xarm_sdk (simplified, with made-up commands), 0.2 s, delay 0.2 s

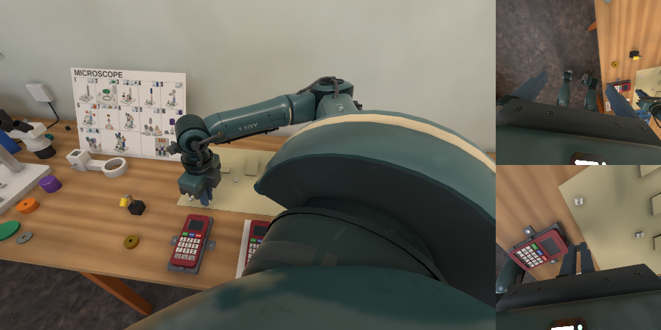R 352 -293 847, 1 -1 -100, 20 -98 1, 9. L 471 96 1119, 0 0 -100, 0 -100 0, 110. Base. Head -57 43. Camera 75 -69 1286, 40 -61 -68, -84 -55 0
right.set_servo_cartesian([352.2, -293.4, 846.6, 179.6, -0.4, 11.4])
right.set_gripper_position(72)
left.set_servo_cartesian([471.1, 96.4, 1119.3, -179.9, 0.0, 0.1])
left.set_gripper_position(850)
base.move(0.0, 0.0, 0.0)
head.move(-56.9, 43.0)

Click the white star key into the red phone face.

right.set_servo_cartesian([328.9, -182.8, 845.8, 179.8, -0.3, 22.3])
right.set_gripper_position(54)
left.set_servo_cartesian([471.0, 96.3, 1119.8, -180.0, 0.0, 0.0])
base.move(-0.1, 0.2, 0.0)
head.move(-56.8, 43.0)
